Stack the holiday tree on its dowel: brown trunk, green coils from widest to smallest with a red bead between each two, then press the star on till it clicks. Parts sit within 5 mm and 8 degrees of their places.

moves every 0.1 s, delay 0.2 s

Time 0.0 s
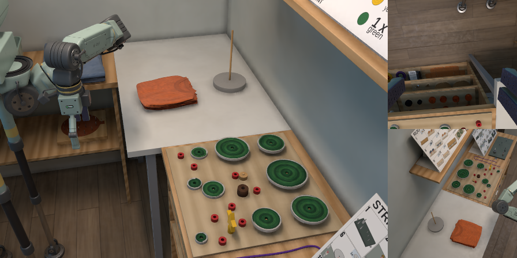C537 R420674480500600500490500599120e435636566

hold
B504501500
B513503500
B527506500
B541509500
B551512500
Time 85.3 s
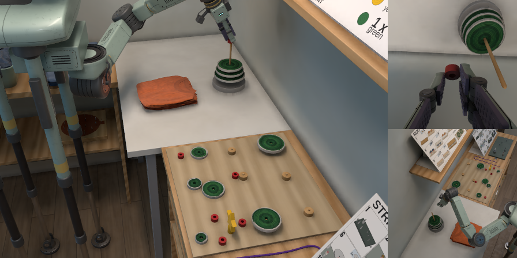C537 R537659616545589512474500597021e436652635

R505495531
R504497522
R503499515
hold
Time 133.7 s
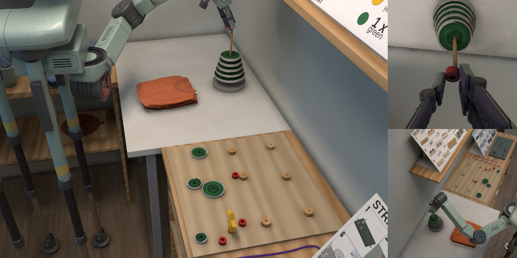C537 R538656636538592512469501595020e437647632

hold
R500500500
hold
R501502500
R501504500
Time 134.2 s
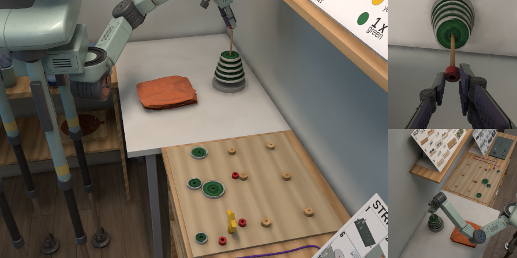C537 R539656637539591513469500595020e438647632

R500506500
R500508500
R500511500
R500515500
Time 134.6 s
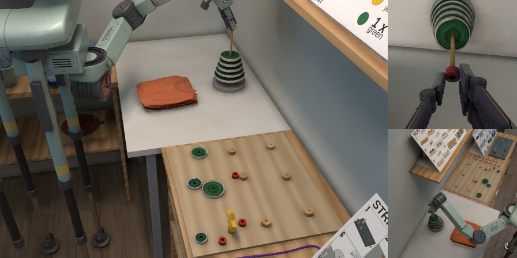C537 R539658637539591513469500595020e438647632

R500521500
R500525500
R500532500
R500537500
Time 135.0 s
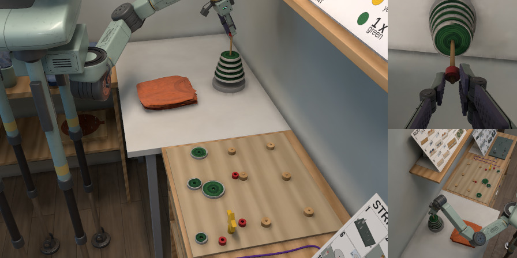C537 R539664637539591513469500595020e436651634

R500536500
R500529500
R499521500e497515503
R499515500
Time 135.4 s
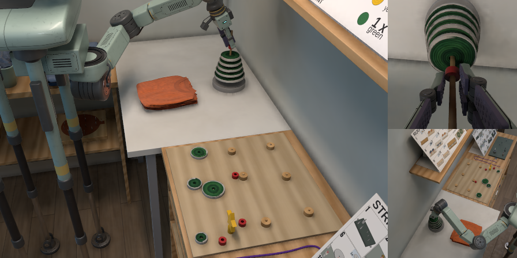C537 R539680637539591513469500595020e433659636

R500509500
R500505500500500500514
hold
R500500500
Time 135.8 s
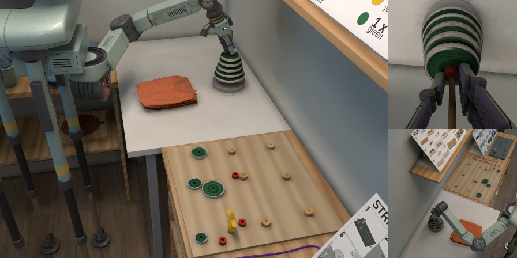C537 R539685637539591513469500595020e432664637

hold
hold
hold
hold
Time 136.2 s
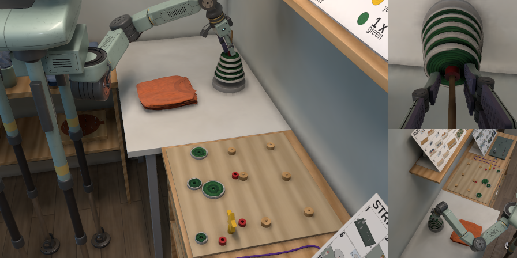C537 R539685637539591513469500595034e432664637

hold
R495497498
R488493496
R479489493
R475488489500500500540
R476490479500500500540
R481494467500500500540
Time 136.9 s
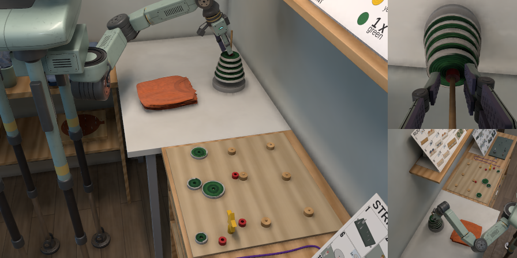C537 R535683636539591513469500595034e428663638

R486499455500500501540
R489502447500501501536
R491504443
R493505442e515497498
